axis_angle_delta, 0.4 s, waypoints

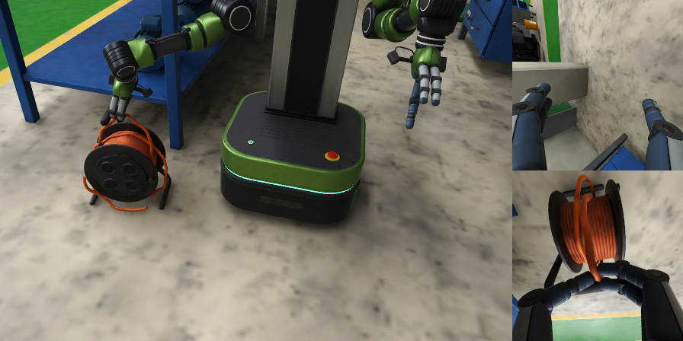R 253 -532 337, 5 -23 -97, 99 11 3, 4, tips 0 -12 129, 12 8 130, -12 9 130. L 429 279 604, 77 0 -64, -64 0 -77, 126, tips 0 75 145, 12 -74 147, -12 -74 147. Camera 1296 75 1042, -78 -13 -61, -21 98 7

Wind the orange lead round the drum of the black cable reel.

right position: 0.1 0.1 3.9; rotation: 0.98 -0.21 -0.05 0.8; gripper: 0.0; thumb: 0.0 2.2 -1.5; index: 0.0 -1.8 -1.1; middle: 0.0 -1.3 -0.8
left position: 0.0 0.0 0.0; rotation: -0.86 -0.50 -0.13 0.1
